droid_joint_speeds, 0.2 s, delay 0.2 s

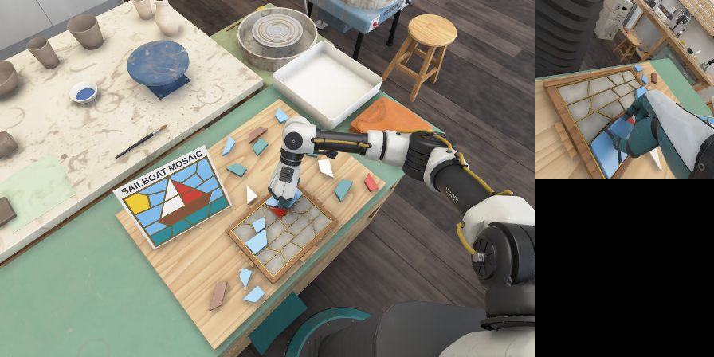R joints -2 59 87 97 -82 -85, 338 -444 56, 0 3 -100, 19 98 3, 20, tips 15 21 124, 15 67 125, 6 45 63, -10 42 56, -22 42 51. Torso joints 460. Base. Camera 330 -31 924, 8 -48 -87, -99 -13 -1

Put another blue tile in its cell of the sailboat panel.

[0.02, -0.06, 0.00, -0.07, -0.03, -0.01, 0.95, 0.000, 0.000, 0.000, 0.000, 0.000, 0.000, 0.000, 0.000, 0.000, 0.000, 0.000, 0.000, 0.000, 0.000, 0.000, 0.000, 0.000, 0.000, 0.00]
